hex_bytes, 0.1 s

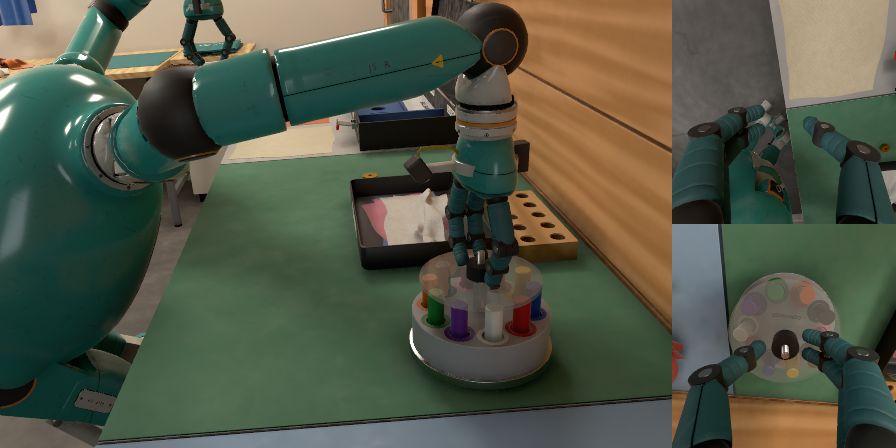R 138 321 601, 0 100 0, -20 0 98, 40, tips 0 -29 145, 12 28 147, -12 28 146. L -303 201 1451, 0 100 1, 99 0 -17, 42, tips 0 30 146, 12 -29 147, -12 -29 146. Base. Camera 433, -3 40 92, 100 7 0

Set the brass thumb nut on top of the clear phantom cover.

8008007DA800800800AF4800800800800800800800800800800800800800800800AAB800800800800800800800800800800800800
